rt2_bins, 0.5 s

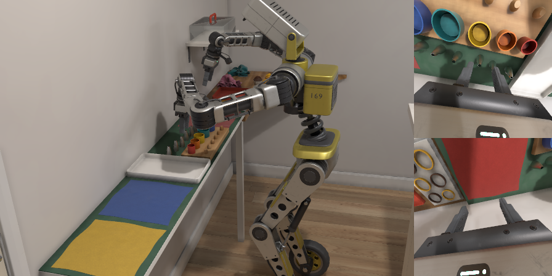R 504 -189 183, 27 2 -96, -10 100 0, 71. L 462 187 91, 10 0 -99, -9 100 -1, 43. Base. Camera -356 1864 856, 36 -84 -40, -93 -37 -4

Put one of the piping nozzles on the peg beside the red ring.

0 128 128 128 128 128 128 89 146 196 122 127 146 129 174 128 128 128
